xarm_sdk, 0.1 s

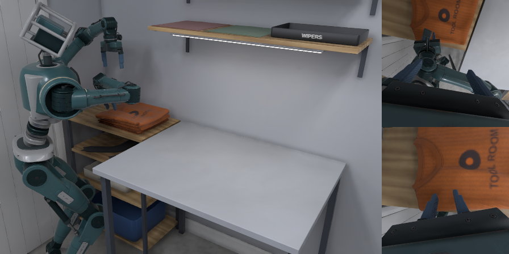R 349 182 909, 32 34 -88, 72 -70 -1, 37. L 351 89 1170, 3 -6 -100, 49 -87 7, 109. Base. Camera -131 -1750 1601, 42 82 -38, 89 -45 2
right.set_servo_cartesian([348.9, 182.2, 908.8, -179.3, -28.1, 45.5])
right.set_gripper_position(285)
left.set_servo_cartesian([350.8, 89.1, 1169.8, 176.2, 0.4, 29.1])
left.set_gripper_position(843)
base.move(0.0, 0.0, 0.0)

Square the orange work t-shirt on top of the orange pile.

right.set_servo_cartesian([380.7, 202.7, 909.3, -179.3, -33.0, 50.1])
right.set_gripper_position(223)
left.set_servo_cartesian([350.9, 89.3, 1169.8, 176.2, 0.4, 29.1])
